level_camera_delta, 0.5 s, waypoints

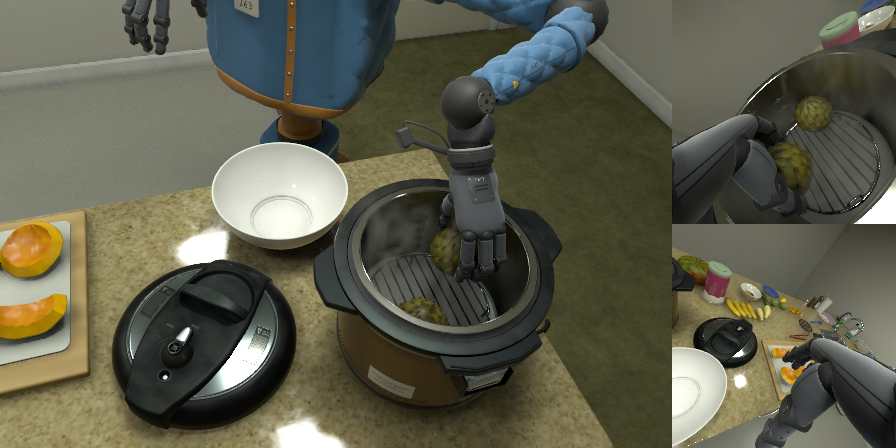R -220 452 785, 0 100 0, -47 0 -88, 96, tips 17 -13 122, 29 106 124, 6 107 125, -18 107 121. L 213 640 506, 0 100 0, -27 0 96, 69, tips 16 -1 124, 27 -86 125, 6 -87 125, -16 -82 121. Camera 824, 4 76 65, 100 -5 0

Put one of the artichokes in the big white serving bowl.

R500500500500500500500 L491392508500509500485t502485501i499508500m500505499r500500500
